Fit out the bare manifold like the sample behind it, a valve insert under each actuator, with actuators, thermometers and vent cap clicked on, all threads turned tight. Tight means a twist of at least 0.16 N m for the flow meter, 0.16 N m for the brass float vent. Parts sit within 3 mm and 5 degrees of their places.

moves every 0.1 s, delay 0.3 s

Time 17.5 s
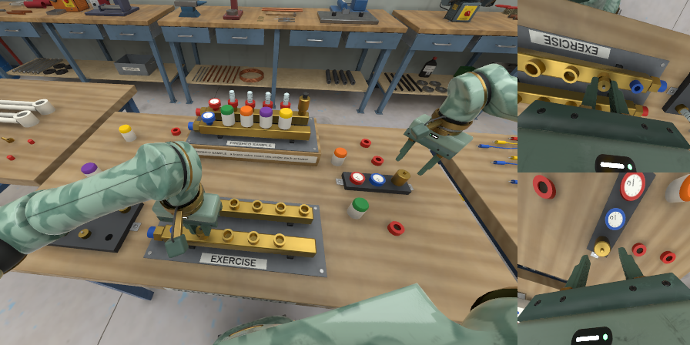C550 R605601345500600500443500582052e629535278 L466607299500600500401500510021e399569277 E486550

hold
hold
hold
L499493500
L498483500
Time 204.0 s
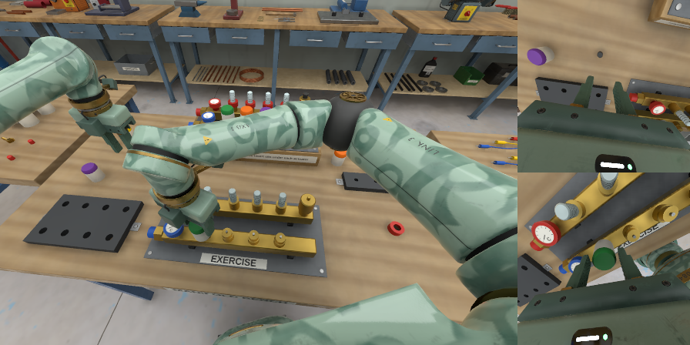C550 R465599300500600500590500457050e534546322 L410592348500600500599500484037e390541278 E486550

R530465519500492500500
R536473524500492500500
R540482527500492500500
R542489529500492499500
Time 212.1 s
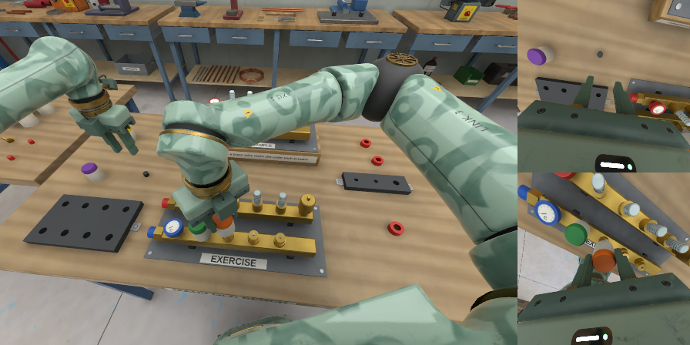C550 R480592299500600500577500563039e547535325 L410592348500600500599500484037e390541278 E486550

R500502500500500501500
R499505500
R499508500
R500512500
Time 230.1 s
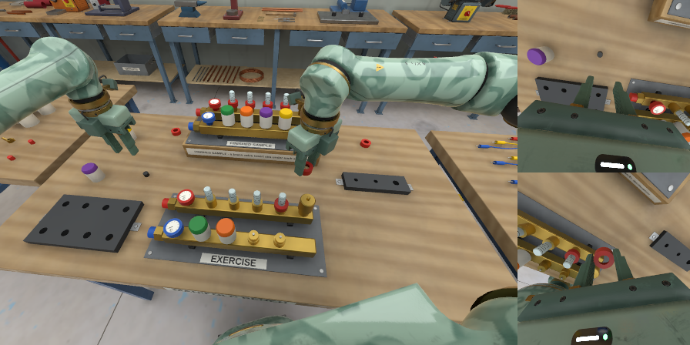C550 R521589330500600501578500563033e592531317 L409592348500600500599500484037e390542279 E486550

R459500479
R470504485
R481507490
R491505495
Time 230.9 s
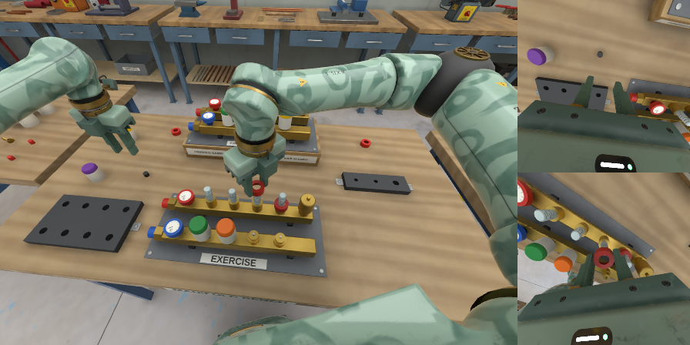C550 R497590318500600501577500564033e568533325 L410592348500600500599500484037e390542279 E486550

hold
hold
R501500500
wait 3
R500501499
R500504499
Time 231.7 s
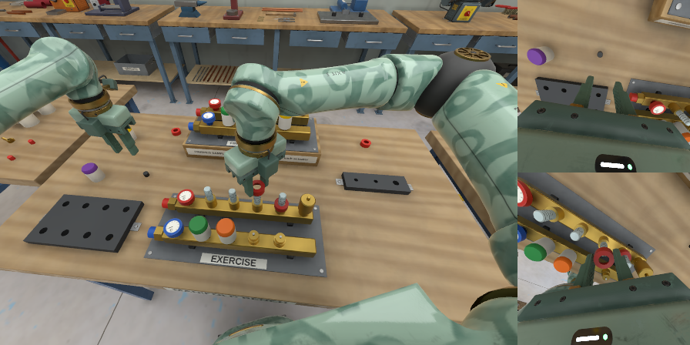C550 R497591318500600501577500564033e569533325 L409592348500600500599500484037e390542278 E486550

R500508499499500500500
R500511500
R500514500
R500515499
R501510499
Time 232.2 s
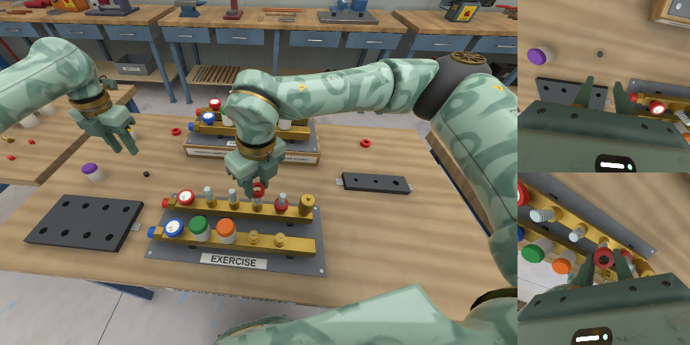C550 R497594318500600500577500564033e569535325 L410592348500600500599500484037e390542279 E486550

hold
hold
hold
hold
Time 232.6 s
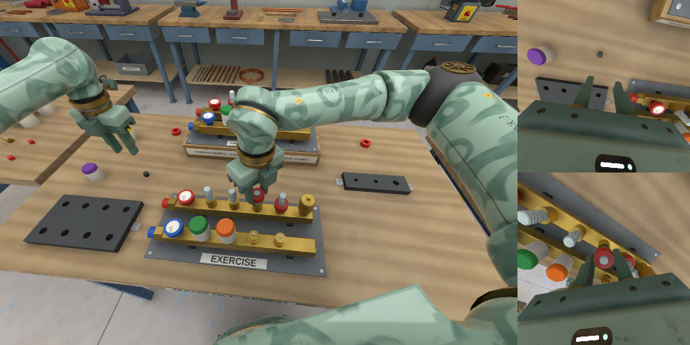C550 R497598318500600500577500564033e569538325 L410592348500600500599500484037e390542278 E486550

hold
R499499499
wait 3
R500509499
R500517499
R500519500
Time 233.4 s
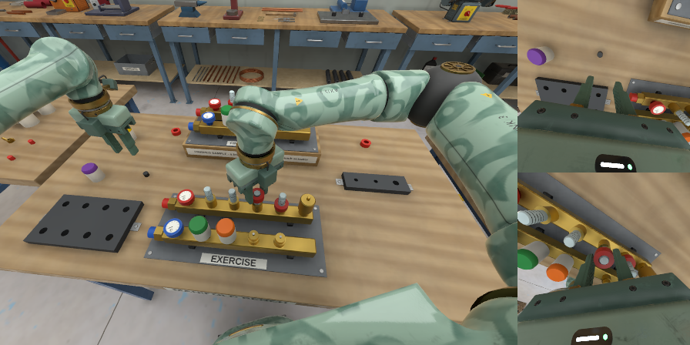C550 R497598318500600500577500564033e569538325 L410592348500600500599500484037e390542278 E486550

R500515500500501500512
R500508499
hold
hold
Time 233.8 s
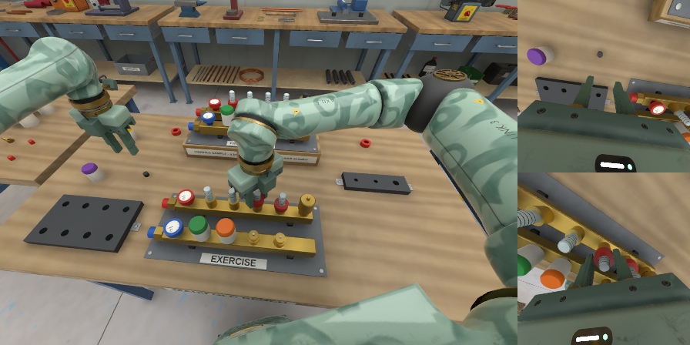C550 R497605318500600500577500564033e568542325 L410592348500600500599500484037e390542278 E486550

R500498500
R501489500
R502477501501502500500
R506464504502505501500
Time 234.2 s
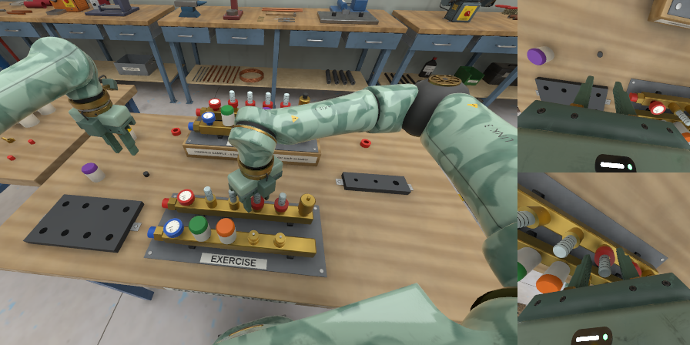C550 R497606318500600500578500563045e568543325 L410592348500600500599500484037e390542279 E486550

R512456508502507501500
R520456514502508501500
R526460519502509501500
R532467524502509501500
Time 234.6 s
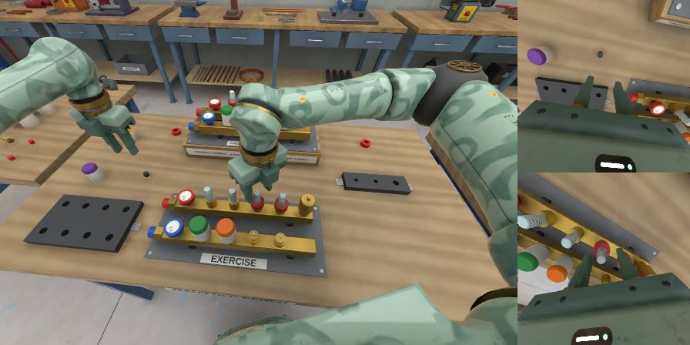C550 R500592320499600502581500558045e572534324 L410592348500600500599500484037e390542279 E486550

R537474527501508501500
R541482529502508501500
R542489531502509501506
R543494532502509501500
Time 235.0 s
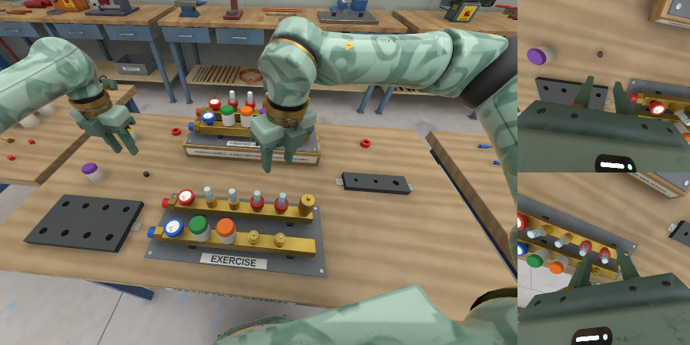C550 R511579329498600505587500549045e582528321 L410592348500600500599500484037e390542279 E486550

R543498532502508500500
R543502532503508500500
R543505531503509500500
R543508531503509500500
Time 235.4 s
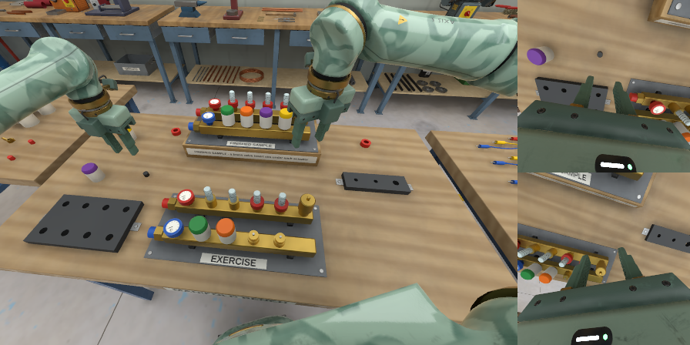C550 R529575342496600507593501537051e597526314 L409592348500600500599500484037e390542278 E486550

R542510532503508500500
R542512531503508501500
R541514531503509501500
R541516531503509500500
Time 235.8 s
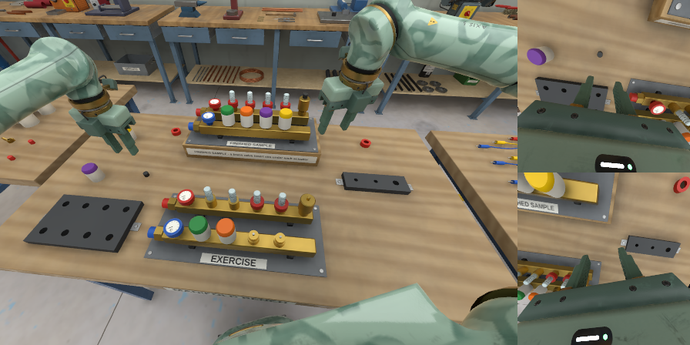C550 R550578357497599512597500524051e608529306 L409592348500600500599500484037e390542279 E486550

R540518531503509500500
R539520530503509500500
R539523529503508500500
R538525529503508500500
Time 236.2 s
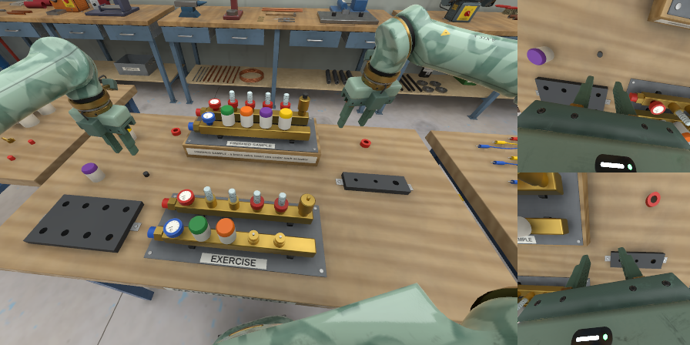C550 R568585370498599515599500511051e611532304 L409592348500600500599500484037e390542278 E486550

R537526529503509500500
R535529528503509500500
R533533526503508500500
R527535522503508499500
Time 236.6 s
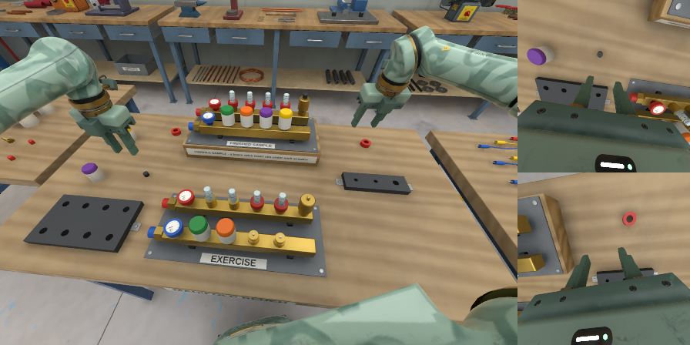C550 R585595383500598519600500499051e610537305 L409592348500600500599500484037e390542278 E486550

R522535517503509499500
R513530511503507500500
R506523506503505500500
R500512502502503500500
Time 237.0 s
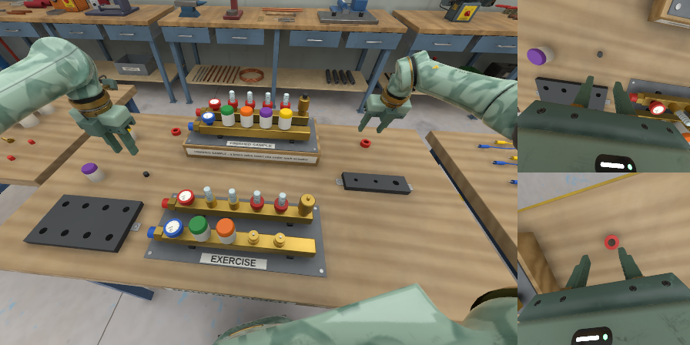C550 R597610392503598521599500486051e605544309 L409592348500600500599500484037e390542278 E486550

R499504500
hold
hold
R502508499
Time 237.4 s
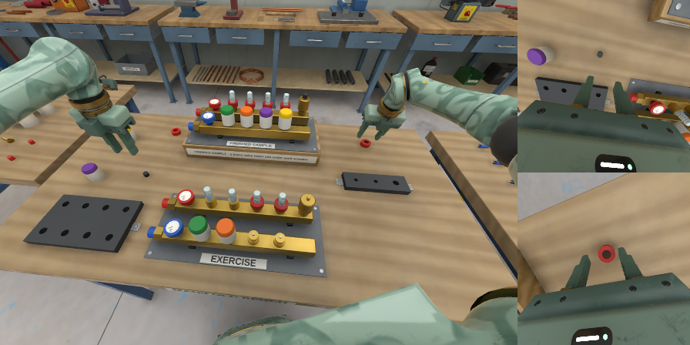C550 R599616393504597524598500481051e603547310 L409592348500600500599500484037e390541278 E486550

R504516498
R503517498
R501512499
R500507499
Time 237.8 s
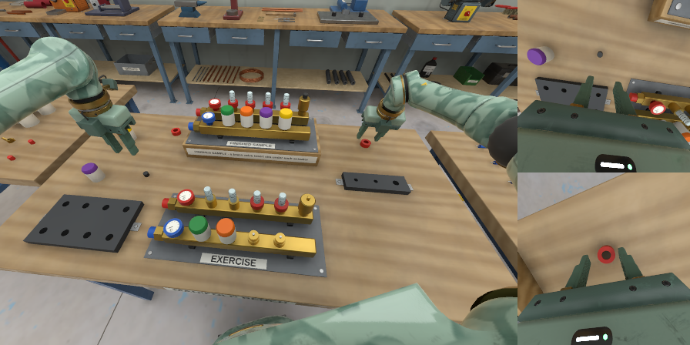C550 R600619393504597524598500481051e603549310 L410592348500600500599500484037e390542279 E486550

hold
hold
R500499500500500499473
hold
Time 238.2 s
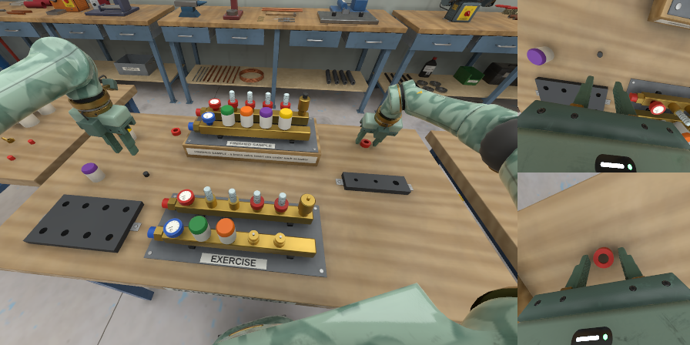C550 R600623393504597524598500481051e602551310 L410592348500600500599500484037e390542278 E486550

hold
R500499499
hold
hold
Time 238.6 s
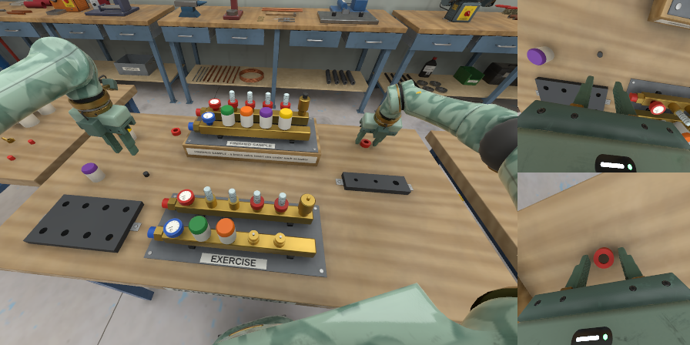C550 R600623393505597524598499481051e602551310 L409592348500600500599500484037e390542278 E486550

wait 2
R500496500
R499490499
R493481495
R486474490
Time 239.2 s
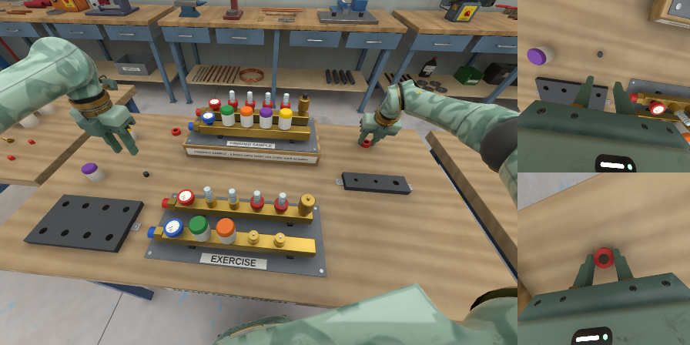C550 R600622393505597524598499481034e602550310 L409592348500600500599500484037e390542278 E486550

R476471483e516481490
R466473477
R460476474
R458478473
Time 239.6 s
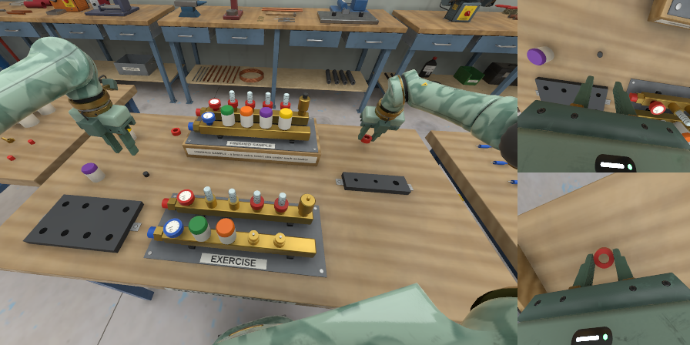C550 R594613389505597524598499481034e607545307 L409592348500600500599500484037e390542279 E486550

R457480472
R457482472
R456484472
R455485472
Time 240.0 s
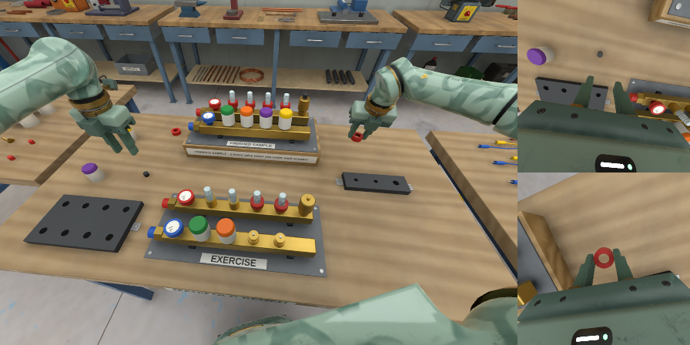C550 R577603378505597525598500481034e611540304 L409592348500600500599500484037e390542279 E486550

R455486472499500500500
R455486472
R455487471
R455488471
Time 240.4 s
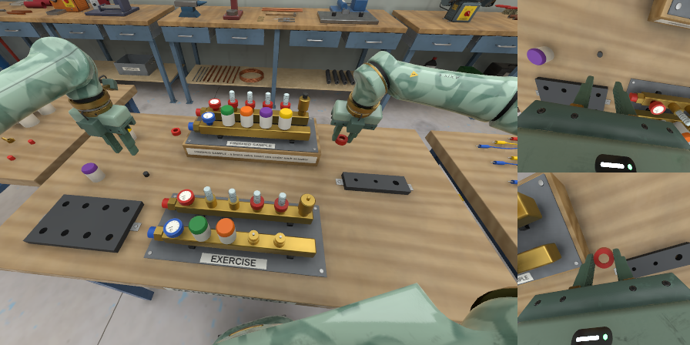C550 R558597367505597524598500481034e609538306 L410592348500600500599500484037e390542279 E486550

R455489472
R455489472e473491518
R455490472
R456491472
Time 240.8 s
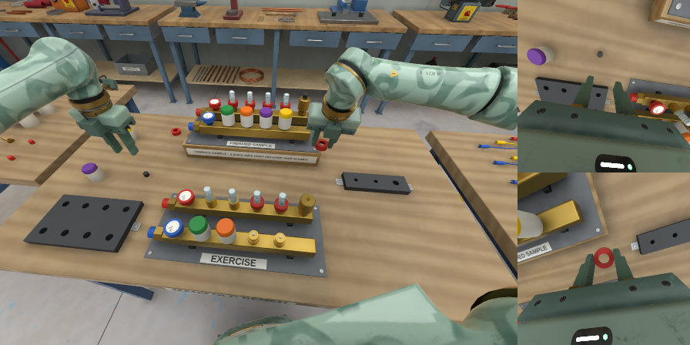C550 R538592355505597524598500481034e601536312 L409592348500600500599500484037e390542279 E486550

R455492471500500500500
R455493471
R455493472
R455495472
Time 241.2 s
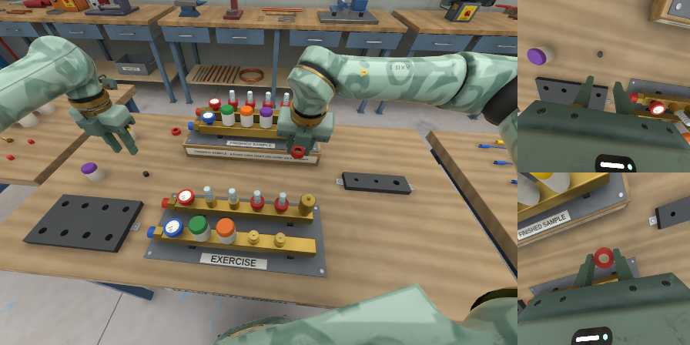C550 R519588343505597524598500481034e588532319 L410591348500600500599500484037e390541278 E486550

R455497472
R456498472
R458501474
R462505476
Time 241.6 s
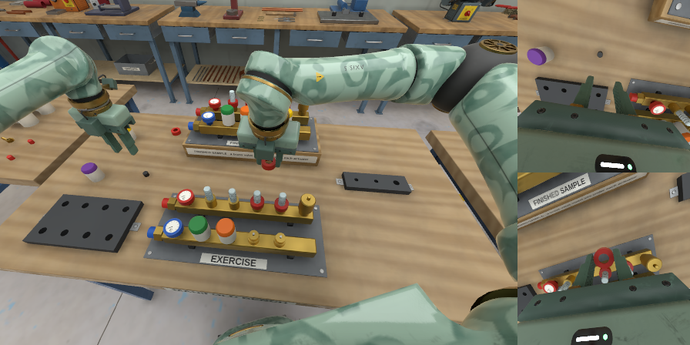C550 R499585331505597524598500481034e568531325 L410591348500600500599500484037e390541278 E486550

R473509482500499500500
R484511489
R493508496
hold
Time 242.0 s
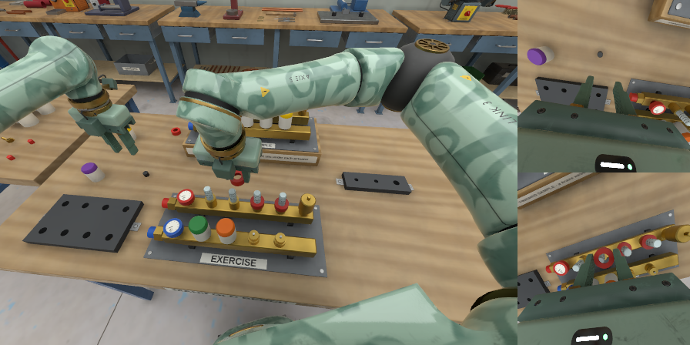C550 R484587321505597524598499481034e551532325 L410591348500600500599500484037e390541278 E486550

hold
hold
R502501498
R503504498
R502508499
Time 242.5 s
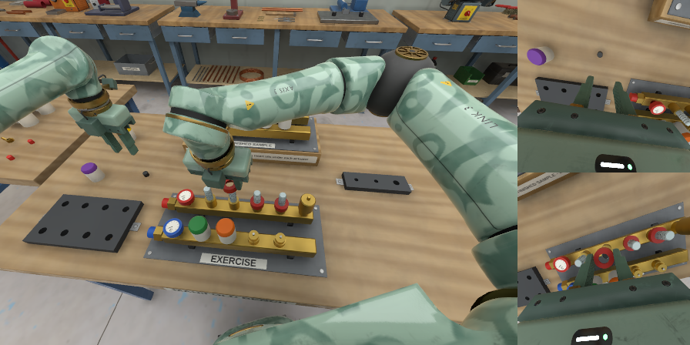C550 R482590320505597524598500482034e549533325 L410591348500600500599500484037e390541278 E486550

R501511499
R500514499
R500515499
R500510500
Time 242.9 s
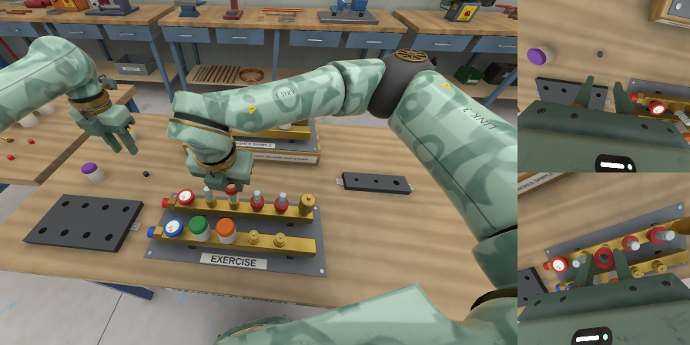C550 R482592320505597524598500482034e549535325 L410591348500600500599500484037e390541278 E486550

hold
hold
hold
R500508499
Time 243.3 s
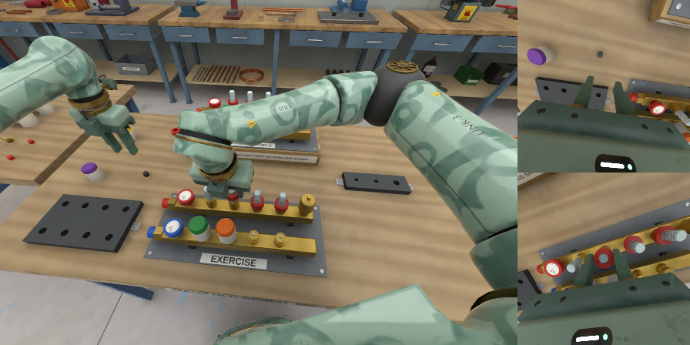C550 R482597320505597524598500482034e549538325 L410591348500600500599500484037e390541278 E486550

R500517500 L500498500
R500519500 L500489500
R500514499500500501511 L501477499
R501508499 L501465498
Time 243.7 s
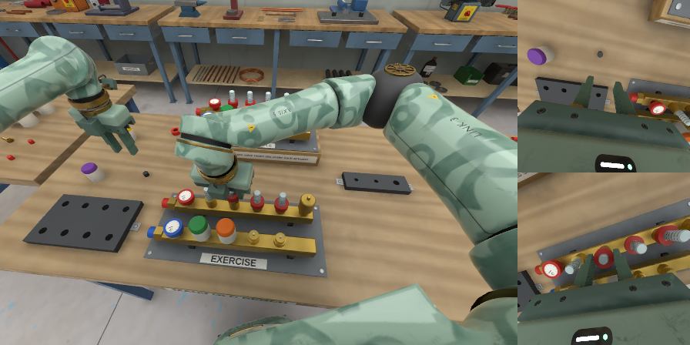C550 R482601320505597524598499482034e549540325 L409591348500600500599500484037e390541278 E486550

R501501499 L500459499
R500490499 L500464499
R500479500 L500475499
R500470500 L500487499
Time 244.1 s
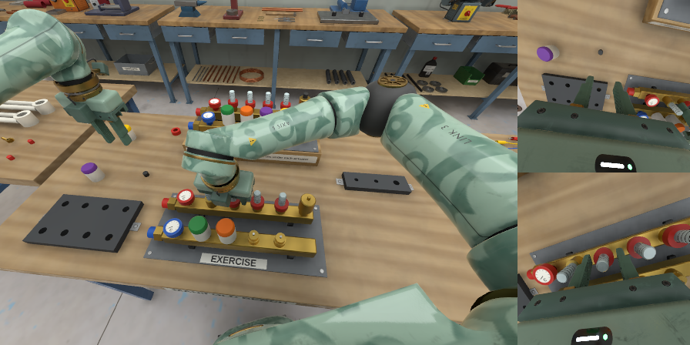C550 R483605320504597524598500482045e549543325 L410580348500600500599500484037e390537279 E486550

R500465499 L500495500
R500469499
R500477500
R501488500
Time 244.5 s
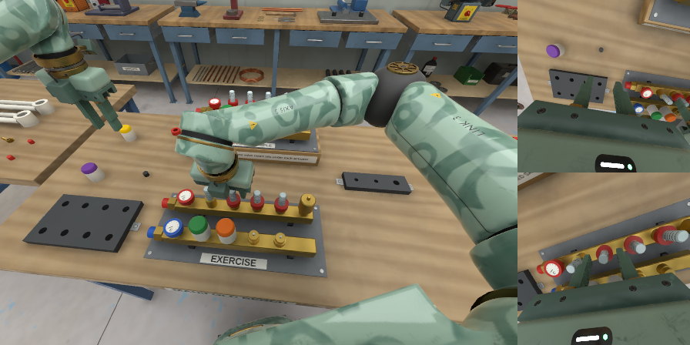C550 R482595320504597524598501482045e550538325 L410571348500600500599500484037e391530279 E486550

hold
hold
R500500499
hold
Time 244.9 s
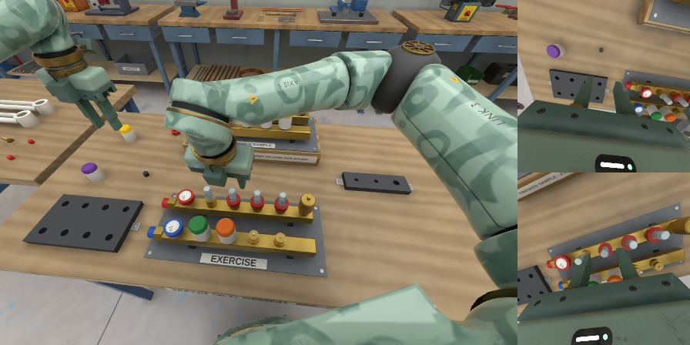C550 R483587320504597524598500482045e550532325 L410571348500600500599500484037e391530279 E486550

hold
B500501498
B500505491
B499510480
B498516470
B498521460
B499526451
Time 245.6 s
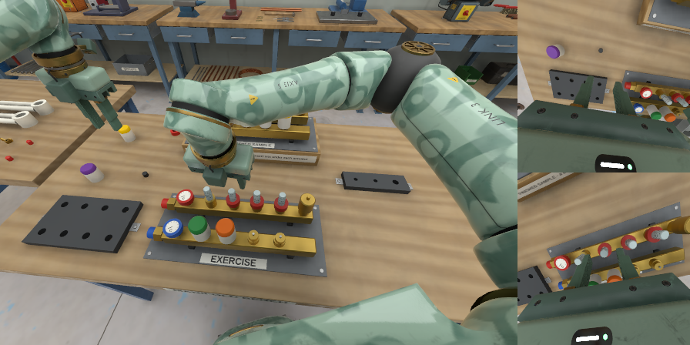C550 R482587320504597524598500482045e550532324 L409571348500600500599500484037e391530280 E486550

B499530443
B498533436
L500500499 B498536429
B498539425
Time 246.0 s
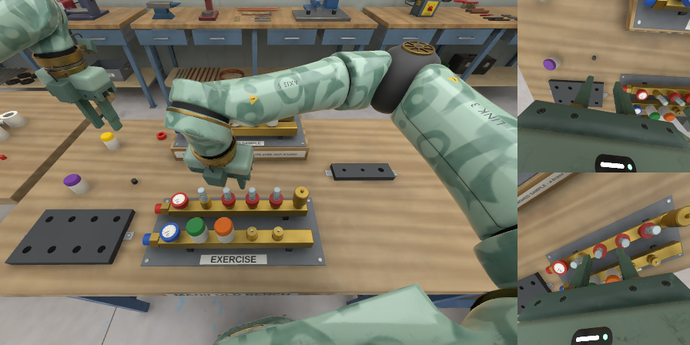C550 R482587320504597524598500482045e551532324 L409571348500600500599500484037e391530281 E486550

B499542421
B499543419
B499543418
B498542419
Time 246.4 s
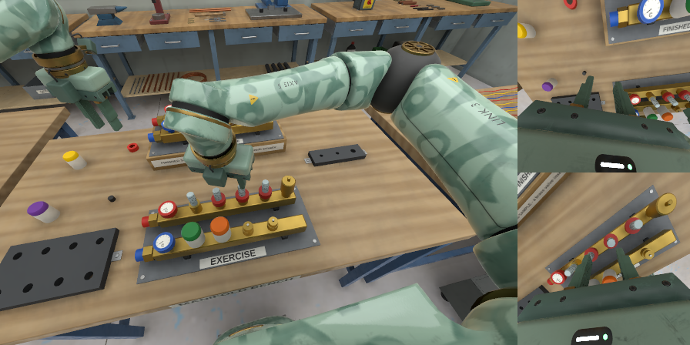C550 R482587320504597524598500482045e551532323 L410571348500600500599500484037e391530282 E486550

B498541421
B499540424
B499537429
B498534435
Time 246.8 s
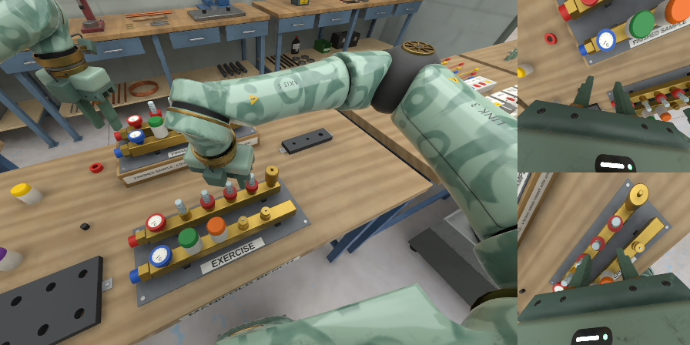C550 R482587320504597524598500482045e551532323 L410571348500600500599500484037e391530282 E486550

B498530441
B499526449
B499522459
B498517469
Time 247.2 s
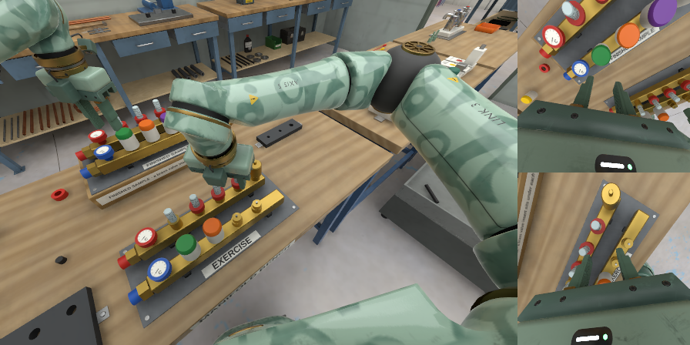C550 R483588320504597524598500482045e551532324 L410572348500600500599500484037e391530281 E486550

B499511478
B500506489
hold
hold
